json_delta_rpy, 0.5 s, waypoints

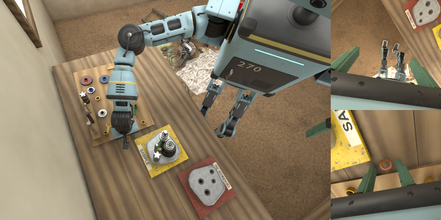R 487 -458 777, 0 0 -100, 70 -72 -1, 44. L 395 177 1181, 0 0 -100, 0 -100 0, 110. Base. Camera 724 -252 1624, -47 -9 -88, -34 93 9

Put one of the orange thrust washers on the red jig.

{"right": {"position": {"x": 0.0, "y": 0.0, "z": -7.2}, "rotation": {"roll": -0.1, "pitch": 0.0, "yaw": 0.0}}, "left": {"position": {"x": -0.2, "y": -0.3, "z": 0.7}, "rotation": {"roll": -0.1, "pitch": -0.1, "yaw": -0.1}}, "base": {"forward": 0.2, "left": 0.0, "turn_left": 0.0}}
